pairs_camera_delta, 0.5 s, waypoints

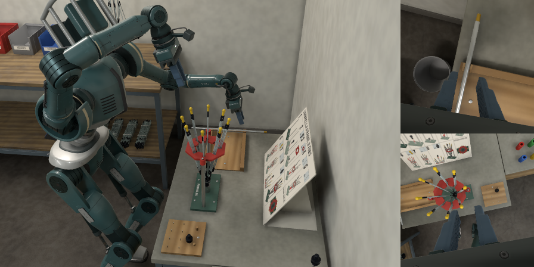R -58 -166 1270, 35 80 49, -13 56 -82, 24. L 192 -65 1919, 31 80 51, -13 57 -81, 30. Base. Camera 1149, -2 -82 -58

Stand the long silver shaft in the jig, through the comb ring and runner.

R: position x=+0 y=+0 z=+0 | L: position x=-12 y=+42 z=+30 rotation rx=+2.4 ry=-10.0 rz=+13.9 | base forward=+0 left=+0 turn_left=+0.0
